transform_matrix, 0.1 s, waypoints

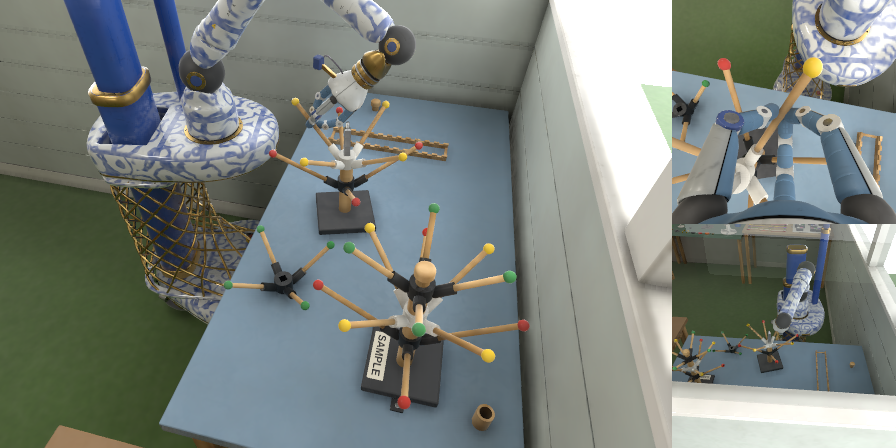R 361 -162 230, -68 0 -74, 34 88 -32, 4, tips 0 -15 147, 5 5 145, -6 5 144. Base. Camera 469 -1070 819, -4 70 -71, 100 7 1
matrix: -0.651 0.344 -0.676 0.361 0.467 0.884 0.000 -0.162 0.598 -0.316 -0.737 0.230; gripper: 0.004; thumb: 0.000 -0.015 0.147; index: 0.005 0.005 0.145; middle: -0.006 0.005 0.144
base: 0.000 0.000 0.000

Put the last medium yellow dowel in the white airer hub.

matrix: -0.670 0.340 -0.660 0.371 0.463 0.886 -0.014 -0.170 0.580 -0.315 -0.751 0.222; gripper: 0.003; thumb: 0.000 0.003 0.137; index: -0.012 -0.007 0.132; middle: 0.010 -0.005 0.132
